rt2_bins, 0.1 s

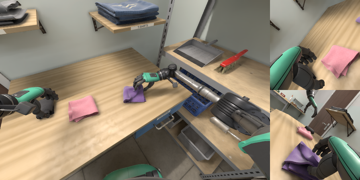R 537 -143 853, 0 56 -83, 0 83 56, 40, tips 15 19 124, 21 75 125, 4 74 125, -12 75 122, -28 78 110. L 424 265 954, 14 -3 -99, -98 16 -15, 62, tips 15 -9 125, 21 -86 126, 4 -86 126, -13 -86 122, -28 -88 109. Base. Head -12 42. Camera 125 -17 1318, 65 -16 -74, -21 -98 2

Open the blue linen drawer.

0 128 123 129 121 128 128 132 128 128 128 128 128 128 128 128 128 128 128 128 128 128 128 128 128 128 128 128 128 89 128 128 128 128 128 128 128 128 128 128 128 128 128 128 128 128 128 128 128 128
